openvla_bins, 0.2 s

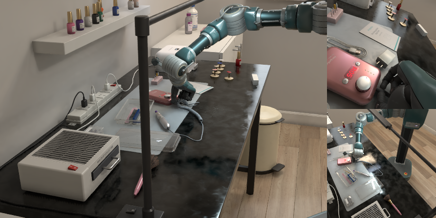R 54 -20 1693, -20 85 48, 62 -27 74, 0, tips 17 37 106, 19 57 108, 6 45 63, -11 43 56, -22 42 51. Camera 628, -1 -93 -38

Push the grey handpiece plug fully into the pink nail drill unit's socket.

128 128 128 128 128 128 1 128 126 128 128 129 128 128 128 128 128 128 128 128 128 128
